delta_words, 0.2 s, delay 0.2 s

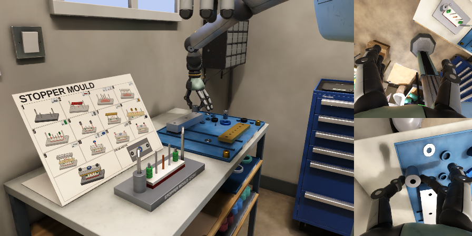R 95 364 1308, 5 100 -3, 81 -6 -58, 28, tips 0 -24 145, 23 79 145, 0 21 146, -23 89 140. L 44 -28 399, 0 100 0, 15 0 99, 126, tips 0 76 145, 23 -74 147, 0 -74 147, -23 -74 147. Base. Camera 418, 0 31 95, 100 -1 0

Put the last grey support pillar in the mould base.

R left 9 up 50 near 22 tipaway 0 close 15t500513495i500500500m500480493r500500500 L right 0 B500500500
